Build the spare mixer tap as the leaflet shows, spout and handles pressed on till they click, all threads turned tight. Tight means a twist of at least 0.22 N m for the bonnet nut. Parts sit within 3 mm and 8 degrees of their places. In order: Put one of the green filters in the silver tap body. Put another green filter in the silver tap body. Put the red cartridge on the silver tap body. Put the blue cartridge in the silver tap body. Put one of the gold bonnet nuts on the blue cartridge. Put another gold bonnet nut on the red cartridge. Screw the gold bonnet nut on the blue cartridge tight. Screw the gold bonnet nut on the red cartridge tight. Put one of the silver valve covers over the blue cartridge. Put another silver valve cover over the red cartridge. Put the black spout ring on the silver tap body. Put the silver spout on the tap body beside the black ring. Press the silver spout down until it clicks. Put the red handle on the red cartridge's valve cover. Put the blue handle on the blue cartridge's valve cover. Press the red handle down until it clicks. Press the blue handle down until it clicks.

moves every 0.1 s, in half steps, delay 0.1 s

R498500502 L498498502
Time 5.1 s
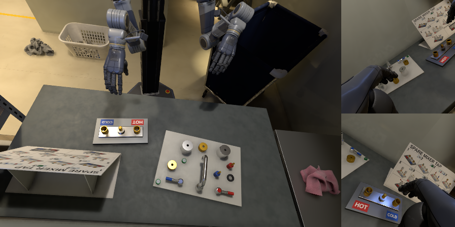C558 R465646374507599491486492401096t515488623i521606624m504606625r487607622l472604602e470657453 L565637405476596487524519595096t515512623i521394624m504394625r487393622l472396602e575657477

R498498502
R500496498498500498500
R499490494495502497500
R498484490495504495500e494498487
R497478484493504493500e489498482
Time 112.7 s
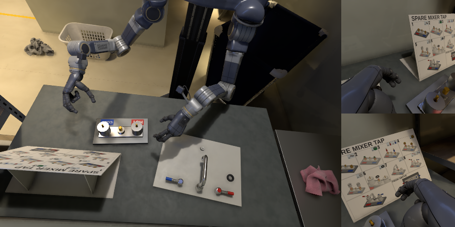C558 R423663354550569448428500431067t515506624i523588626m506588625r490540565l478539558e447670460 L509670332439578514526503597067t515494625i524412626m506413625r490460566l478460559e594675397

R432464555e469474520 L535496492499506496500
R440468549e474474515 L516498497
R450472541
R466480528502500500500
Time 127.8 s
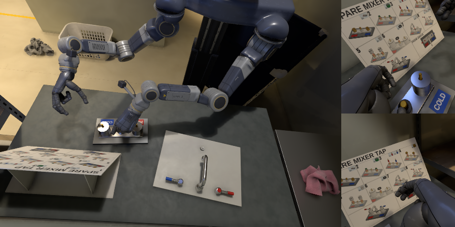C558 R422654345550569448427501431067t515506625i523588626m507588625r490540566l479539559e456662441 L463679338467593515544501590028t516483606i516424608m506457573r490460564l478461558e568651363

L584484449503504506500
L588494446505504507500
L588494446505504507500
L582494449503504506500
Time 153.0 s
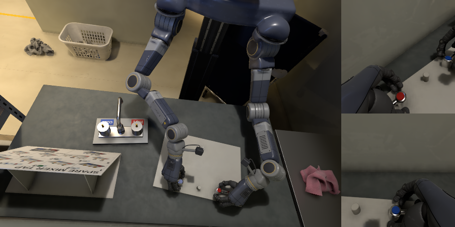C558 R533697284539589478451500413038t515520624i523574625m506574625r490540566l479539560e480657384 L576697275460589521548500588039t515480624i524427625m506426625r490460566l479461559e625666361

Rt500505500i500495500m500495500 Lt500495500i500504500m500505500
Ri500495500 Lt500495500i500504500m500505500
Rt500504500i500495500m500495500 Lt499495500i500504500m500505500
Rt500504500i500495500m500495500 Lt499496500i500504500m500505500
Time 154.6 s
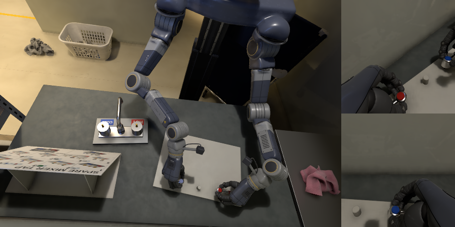C558 R533692284539589478451500413017t515530624i524562625m506562625r490540562l479540556e479655383 L576693275460589521548500588019t515470624i524436625m506437625r490460562l479461556e626665360

R467412522500494500500 L445454544502496500500t502482495m499509496r500500497l500500498e495508509
R450412529500494500500r500501497l500501498 L423472558502494498500t502481494i499508498m499510496l500499498
R437418535500494502500e450474517 L416480564502494498500t502480493i499509497r500499497l500499498
R430428541502492502500e445474524 L414482564502494500500m500511495l500499498
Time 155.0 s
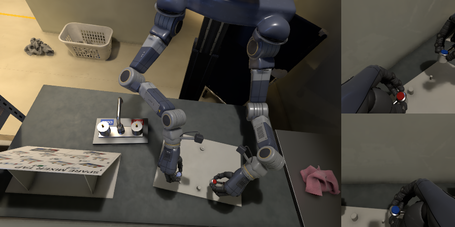C558 R526674288540589479454500411017t515529624i524562625m506562625r490540559l479540554e472651384 L565683283460590520545500589018t515470624i524436625m506437626r490460559l479460554e624667362

R423444546502492502500r499501499l500501498e448488538 L416482564500494498500i498509497l500499498
R416462551500494502500e450500551 L418482563500494498500
R410480555500494500500e454508563 L418480563502492500500r499499499l500499499
R408494555502492500500r500501499e459512568 L416480566502492500500
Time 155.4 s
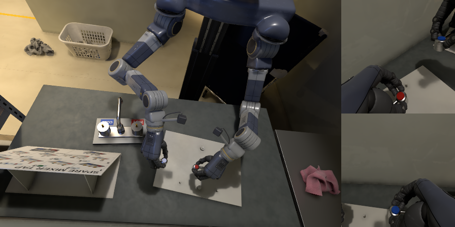C558 R509662298539590482458500409017t515529624i524562625m506562625r490541557l478541551e460648392 L546679297461590519540499591018t515469624i524437625m506437625r490459557l478459551e619671366

R406498555502492502500e466512569 L418480563502494498500
R406498555500494502500e471510568 L418482563502494498500r500498499
R408498555500494502500e477508567 L417482561500494500500
R408498555502494502500e481506562 L418482563500494500500
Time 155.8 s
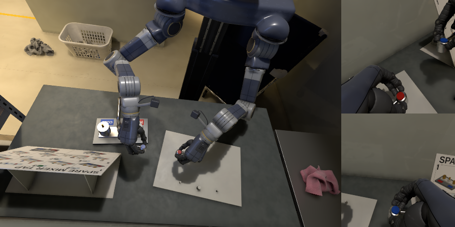C558 R488661310540590484463500407017t515529624i524562625m506562625r490542556l478541551e452651409 L528675311461590518535497594018t515469624i524437625m506437625r490458556l478458551e611671365

R410498555502494502500e484502558 L420480563502492498500
R408500555500492502500e487500555 L420480563502492498500
R408500553500492502500e491498550 L420482563500492500500
R410500555502494502500e492496544 L420482563500494500500
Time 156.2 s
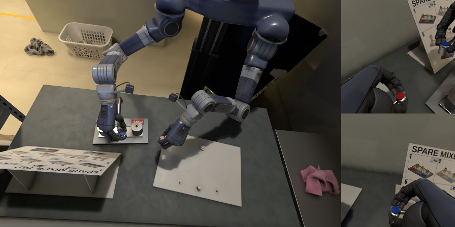C558 R467661322539591487468500405017t515529624i524562625m506562625r490542556l478541551e449652423 L509671324461591516530496595018t515469624i524437625m506437625r490457556l478458551e600668363

R410504555502494502500e493496540 L421484561502494498500
R410512555500494502500e494496536 L429490555502494498500
R416522551501494504500 L448506538500496500500
R427530545501494504500 L469520520
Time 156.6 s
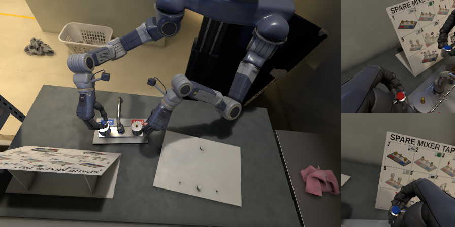C558 R446663334539591489472501404017t515529624i524562625m506562625r490542556l478541551e448652433 L491669338462591515525495597018t515469624i524437625m506437625r490457556l478458551e585662361

R459536530502496502500 L489516508
R490538512
R503524504 L504500501
hold
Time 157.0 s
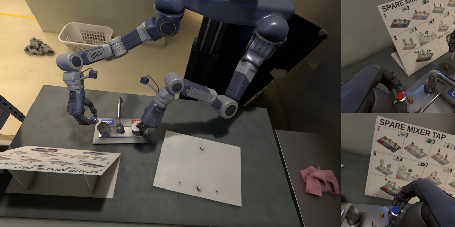C558 R436671341539592491475501403017t515529624i524562625m506562625r490542556l478541551e449654436 L487672340461591514524495597018t515469624i524437625m506437625r490457556l478458551e583662363

hold
Lt501481494
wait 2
R506496501 L506498499
R506496501
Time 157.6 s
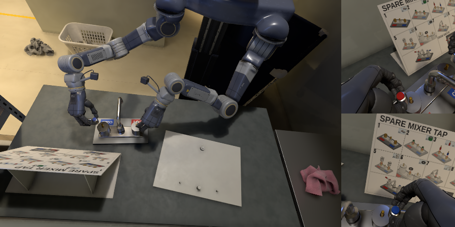C558 R436672341538592491475501403017t515529624i524562625m506562625r490542556l478541551e450655437 L487672340461591514525495597018t515470624i524437625m506437625r490457556l478458551e583662363

L506498501
R504498501
hold
hold
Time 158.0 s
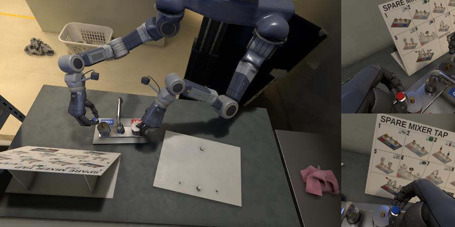C558 R436672341538592491475501403017t515529624i524562625m506562625r490542556l478541551e450655437 L487672340461591514525495597018t515470624i524437625m506437625r490457556l478458551e583662363

R514498500498498500500 L489498506
R526500495498496498500 L477500510500498498500
R530502495498496498500 L475500510497498496500
R526502497e502502502 L481502507
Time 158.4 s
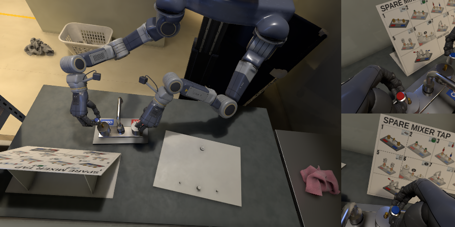C558 R439672340539592491476501403017t515529624i524562625m506562625r490542556l478541551e450656436 L485672341462591514524495597018t515470624i524437625m506437625r490457556l478458551e581661363

R516504499500498500500 L491504504
R506506501 L498508502
R504510501 L502512502
R502514502 L504514501
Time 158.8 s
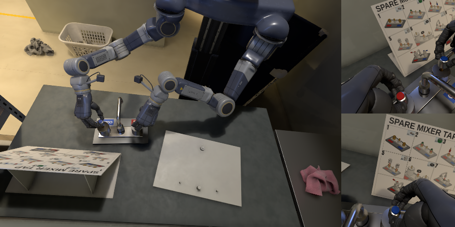C558 R442673339539592491478500402017t515529624i524562625m506562625r490542556l478541551e451656437 L481674342463592513524496597018t515470624i524437625m506437625r490457556l478458551e579660363

R502516502 L505518503
R502516502 L502516502
R502514502 L502516502
R502514502 L502514502
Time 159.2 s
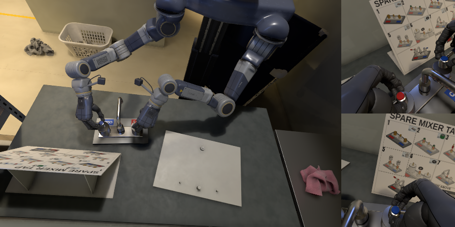C558 R442677339539592492478500402017t515529624i524562625m506562625r490542556l478541551e453658437 L482677341463592513524496597018t515470624i524437625m506437625r490457556l478458551e580661364

hold
L502508502
hold
L502508502
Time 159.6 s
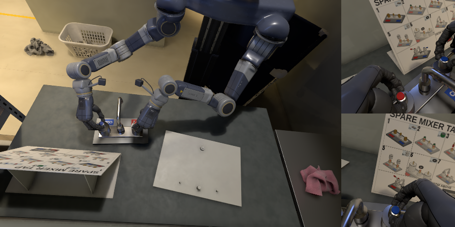C558 R442678339539591491478500402017t515529624i524562625m506562625r490542556l478541551e453659437 L482678342462592512524497597018t515470624i524437625m506437625r490457556l478458551e580662365

R502506502t501515496i498491498m500493497r500501500 Lt500485495i499506498m500509496
R502502502t500505499i499497499m500497499 L502502502t500495499i500502500m500503499
R502496502t500499500i500501500m500501500r500499500 L502496502t500501500i500499500m500499500
R502494502t500498500i500502500m500502500r500499500 L500494502t500502500i500498500m500498500
R504492501t500497500i500503500m500504500 L502492502t500503500i500496500m500496500
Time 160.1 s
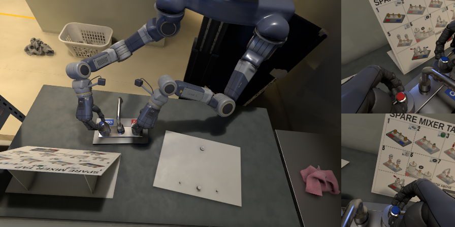C558 R442678339539591491478500402020t515527625i524563626m506563625r490542556l478541551e453659437 L481678341463592513524496597021t515472625i524436625m506436625r490457556l478458551e580662365

R504484501t500496500i500504500m500505500 L503484504t500503500i500495500m500496500
R503478504t500493500i500508500m500508500r500500503l500500503 L505478503t501507500i500494500m500493500r500502504l500502504
R502474502t500496500r500499504l500499503 L502476502t501505500i500495500r500501503l500501503
R502476502r500499508l501498506 L502476500r500502507l501502506
